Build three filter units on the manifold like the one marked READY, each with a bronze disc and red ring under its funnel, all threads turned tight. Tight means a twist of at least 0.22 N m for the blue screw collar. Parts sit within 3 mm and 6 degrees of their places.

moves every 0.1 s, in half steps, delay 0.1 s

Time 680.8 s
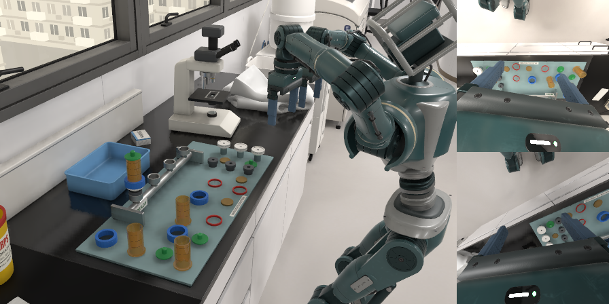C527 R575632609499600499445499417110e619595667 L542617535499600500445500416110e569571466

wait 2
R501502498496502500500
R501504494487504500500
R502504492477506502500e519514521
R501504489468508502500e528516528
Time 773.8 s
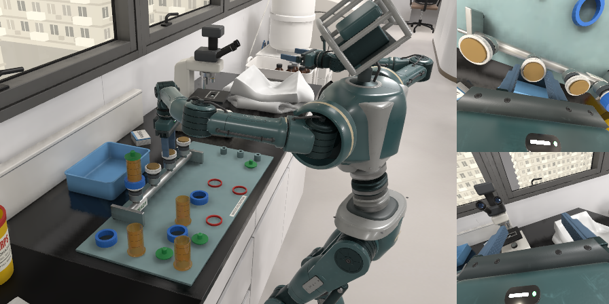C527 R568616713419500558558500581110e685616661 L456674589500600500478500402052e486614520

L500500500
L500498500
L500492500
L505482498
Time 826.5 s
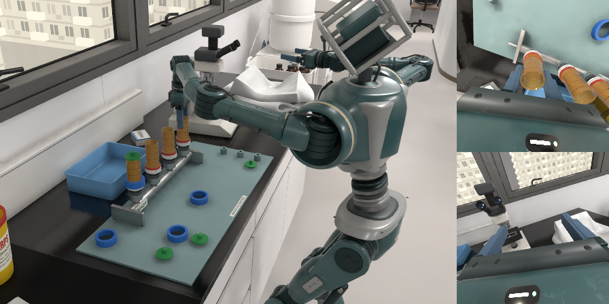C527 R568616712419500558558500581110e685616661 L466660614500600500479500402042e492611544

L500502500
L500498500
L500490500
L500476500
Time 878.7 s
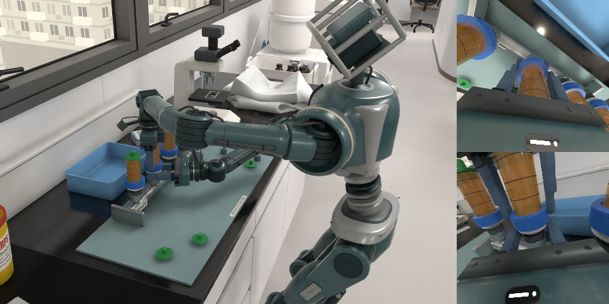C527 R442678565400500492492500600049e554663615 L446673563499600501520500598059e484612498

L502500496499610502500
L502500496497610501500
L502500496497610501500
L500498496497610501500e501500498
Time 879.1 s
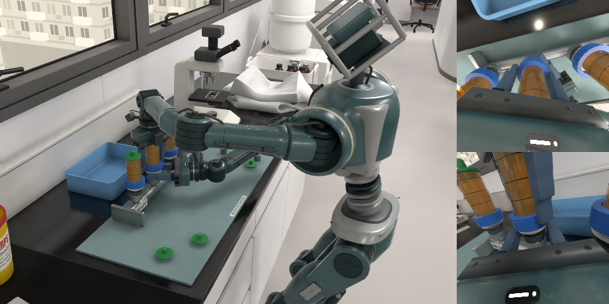C527 R442678565400500492492499600049e554663615 L446673563499600500579500561059e484614498

L500498496499610502500
L500498496499610502500
L498500495499610502500
L498500495499610502500
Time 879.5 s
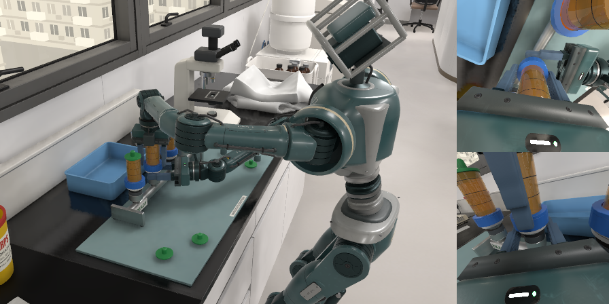C527 R442678565400500492492499600049e554663615 L446673563499600501599501485059e484614498

L498500495499610502500e501498498
L496498494499610502500
L496498495499610502500
L496498495500610504500
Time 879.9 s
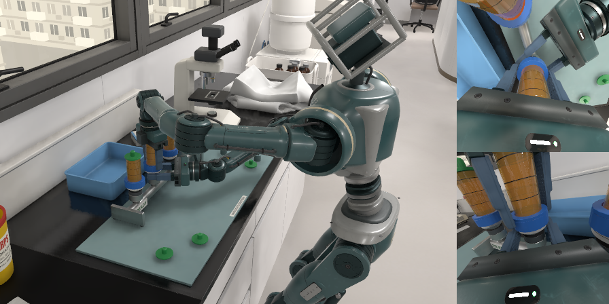C527 R442678565400500492492499600049e554663615 L447673563501600500548500412059e484615498

L496498495500608504500
L496498495501610503500
L496498498501610503500e501494498
L496498498501606503500
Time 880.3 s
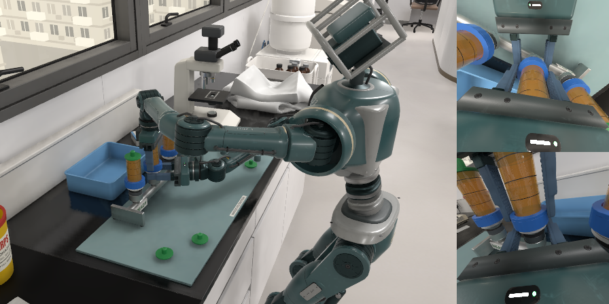C527 R442678565400500492492499600049e554663615 L446673563500600500470500405059e484616497

L496498498499592502500
L496498498499570502500
L498498499499540502500
hold
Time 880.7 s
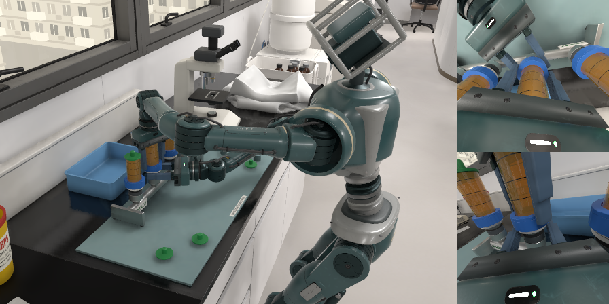C527 R442678565400500492492500600049e554663615 L446673563500600500428500431059e484616498

hold
hold
L498498499500500500510
hold
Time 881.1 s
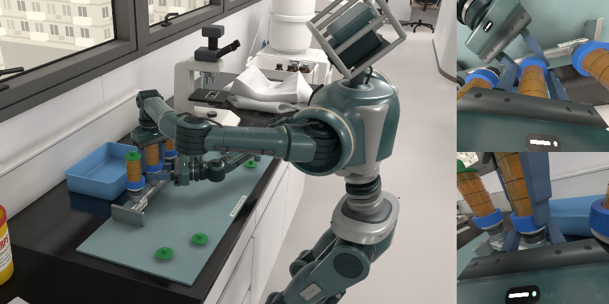C527 R442678565400500492492500600049e554663615 L446673563500600500426500433059e484616498

L500498500
hold
L500500500499486502500
L500500500500464500500
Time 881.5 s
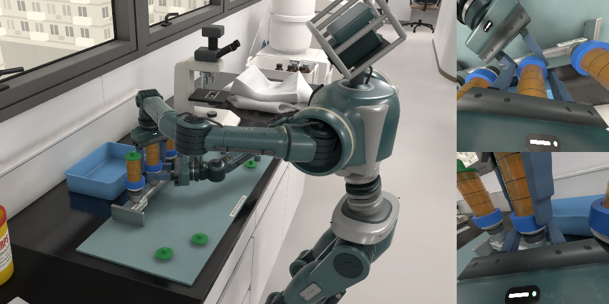C527 R442678565400500492492500600049e554663615 L446673563500600500426500432069e484616497

L500500500500438500500
L500502500501416498500
L500502500501406498500
L500500500499402497500
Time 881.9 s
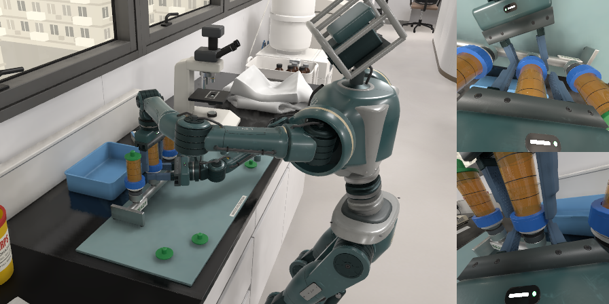C527 R442678565400500492492500600049e554663615 L446673562500600500468500405069e484616497

L501500503498400499500
L501500503500400500500
L500500500500400500500e502492496
L498500499501400498500
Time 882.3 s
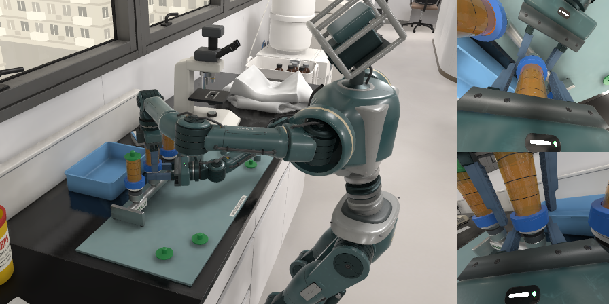C527 R442678565400500492492500600049e554663615 L446673562499600500548500412069e484615497

L499500502501408498500
L502502501499424497500
L502500501498450499486
L500500500500478500500
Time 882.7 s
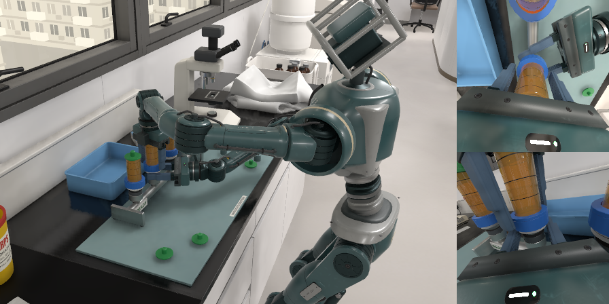C527 R442678565400500492492500600049e554663615 L446673563500600500587500450066e484615498

hold
hold
hold
L501500498500500500493
L501500498500500500504
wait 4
L501500498500526500500
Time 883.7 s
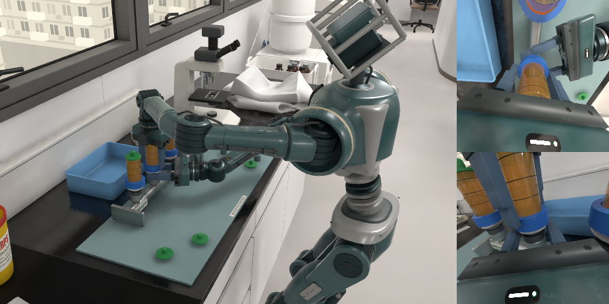C527 R442678565400500492492499600049e554663615 L446673563499600500588501453059e484615497

L501500498500554500500
L501500498499580502500
L501500498499596502500e499498502
L501500498497604501500
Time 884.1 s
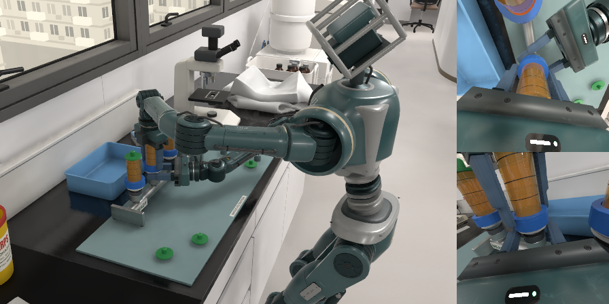C527 R442678565400500492492499600049e554663615 L446673563499600501567501426059e484615497

L501500498498602499500
L501500498500588500500
L502500496499570502500
L502500496497542501500
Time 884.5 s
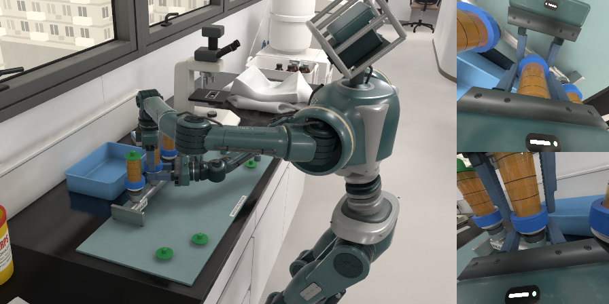C527 R442678565400500492492499600049e554663615 L446673563500600501503501400059e484616497

L502500496498518499500
L499500497
hold
R499500502498498499523 L499500497500502500513
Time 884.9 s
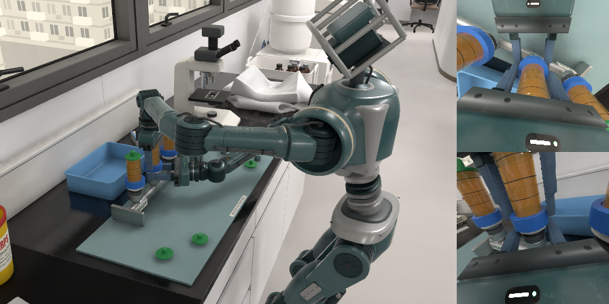C527 R442678565400500493493499600049e554663615 L446673563500600500486500401059e484616497

hold
hold
hold
hold
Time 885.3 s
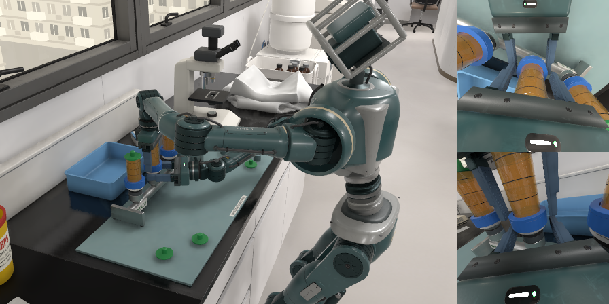C527 R442678565400500492492500600072e554663615 L446673563500600500485500401072e484616497

hold
L500498500500496500500
R504500500 L500496500500474500500
R509500500 L500494500498446499500
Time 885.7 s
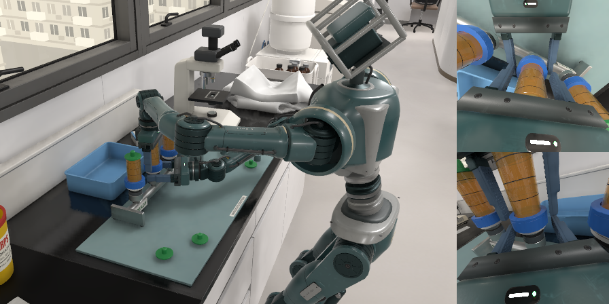C527 R442678565400500492492500600072e554663615 L446673563500600500488500401072e484616497

R523502503 L500482500498418499500
R539500502 L500466500500400500500e503478499
R563500505 L500446500501392498500e504468502
R583500509 L500432500501390498500e504464505
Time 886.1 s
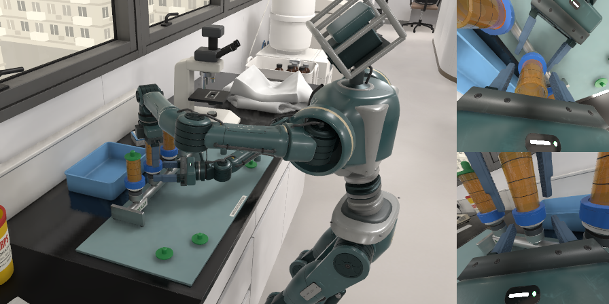C527 R449678566400501492492500600072e556665620 L446667563499600500549500413072e484614497

R592500527e542518571 L499424502498390499500
R592500545499500502500e549514579 L502424505498390499500
R581500566e554508584 L510436528501390498500
R565500580 L520454553501390498500
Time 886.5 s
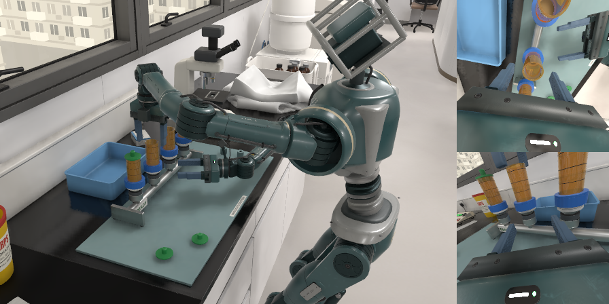C527 R468678572400500492492500600072e565669634 L446651564500600500597500476072e485606499

R544500585 L528474573499390497500
R527500579 L529488580498390499500
R510500559500500500500 L528500577500390500500
R496500538 L524504566500390500500
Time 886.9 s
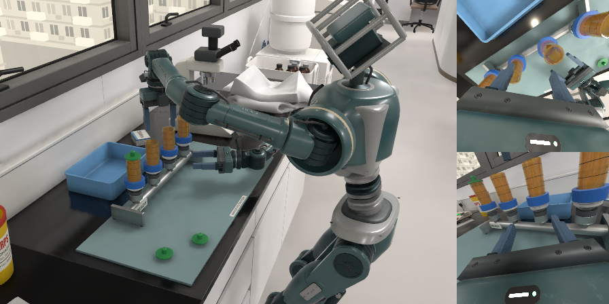C527 R477678589400500492492500600072e577668650 L452646579500600500584501554072e486601511

R490500520 L517510547501388498500
R492500507 L511512531501388498500
L506510514501390498500
L502506505500390500500e504488505
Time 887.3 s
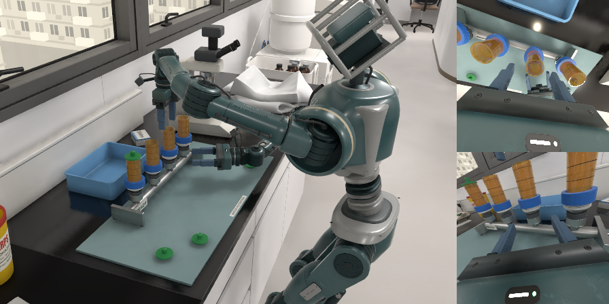C527 R476678593400500492492500600072e578667653 L456648588500600500509500600072e488600520

L500502500498390499500
L500500500499390497500
L500500500501388498500
L500500500500388500500
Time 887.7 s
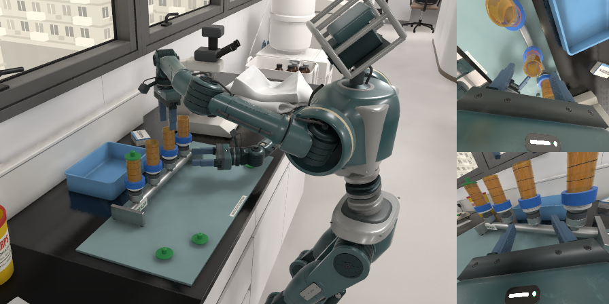C527 R476678593400500492492500600072e578667653 L456649589500600500433500575072e489598521

R500500500 L500500500498390499500
L500500500501392498500
L498500499500408500500
L501500498500428500500
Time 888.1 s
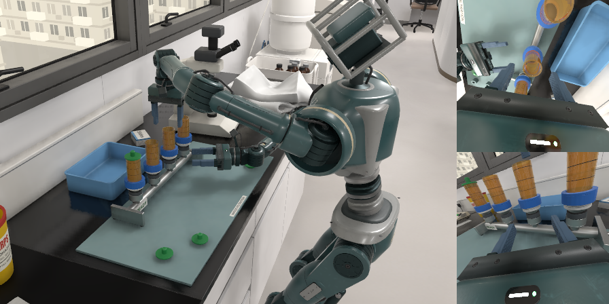C527 R476678593400500492492500600072e578667653 L456649589499600500401499515072e489597521

L502500501501460498500
L500500500501486498500
hold
hold
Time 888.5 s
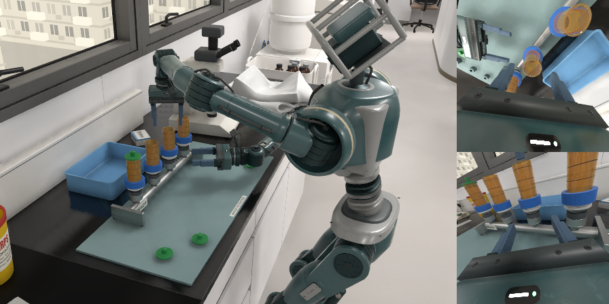C527 R476678593400500492492500600072e578667653 L456649588500600500401500489072e489596521

R492500498 L500510500
R479500496 L499520502
R461498493 L497538501
R448498492 L500554500
R437500491 L501564498
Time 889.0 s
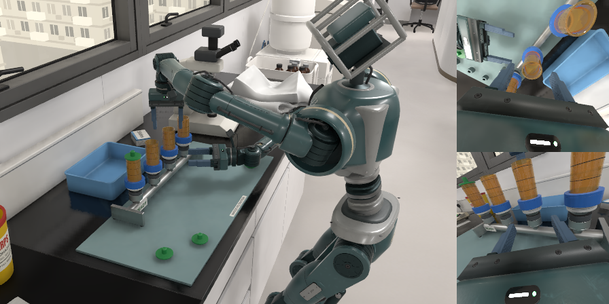C527 R471678592400500492492500600072e575667651 L456653589500600500401500490072e489598521

R434500493 L501568498
R439500496 L500562500
R448500496 L500552500e495516504
R463500497 L502536501
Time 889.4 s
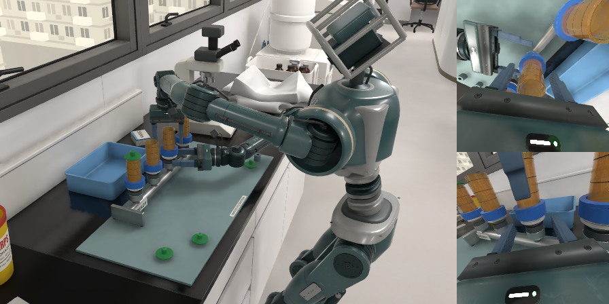C527 R458678591400500492492500600072e568665643 L456667588500600500401500490072e487604520

R479498498 L502522501
R491500500
hold
hold
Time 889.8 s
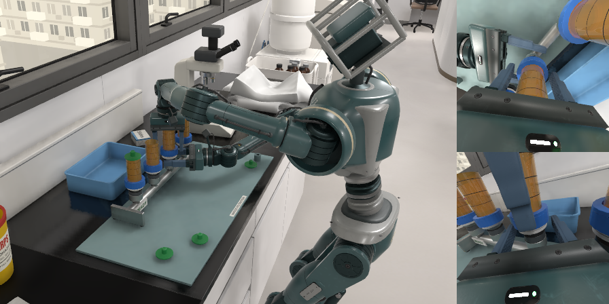C527 R452678590400500492492500600072e564664640 L456672589500600500400500490072e487605521

R501500498500500500470 L500500500500500500482
hold
hold
hold
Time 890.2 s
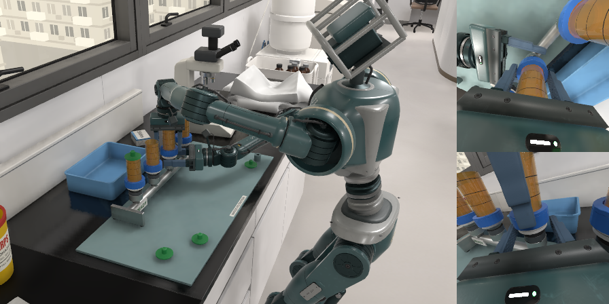C527 R452678590400500492492500600058e564664640 L456672589500600500400500490058e486605521

hold
L500500500500500500494
hold
hold
R501500498501500498490 L500500500500526500500
